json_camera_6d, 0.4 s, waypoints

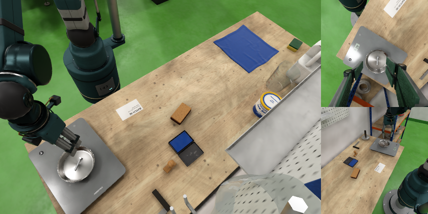R -353 130 685, -6 48 88, 95 29 -9, 80. Camera 903, 6 -48 -88
{"arm": {"position": [-0.353, 0.130, 0.685], "rotation": [0.292, -0.831, 0.474, 0.954, 0.285, -0.087], "gripper": 0.080}}

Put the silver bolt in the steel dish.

{"done": true}
